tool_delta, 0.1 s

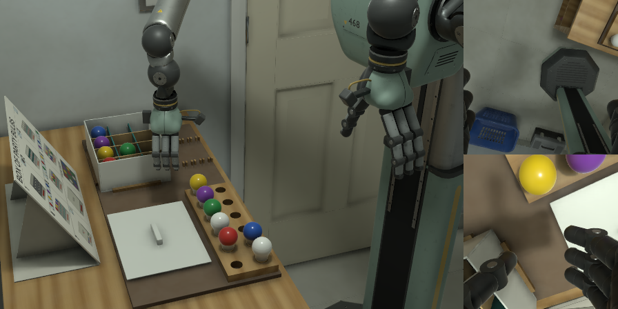R -157 875 1463, 0 100 -1, -2 -1 -100, 46, tips 0 -33 145, 23 31 146, 0 31 146, -23 31 146. L 248 567 990, 1 100 0, -55 0 84, 126, tips 0 76 145, 23 -74 147, 0 -74 147, -23 -74 147. Base. Camera 1014, 0 51 86, 100 0 0

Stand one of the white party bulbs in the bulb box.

R535540500500500506501t500500500i500500500m500500500r500500500 L500500500 B500500500
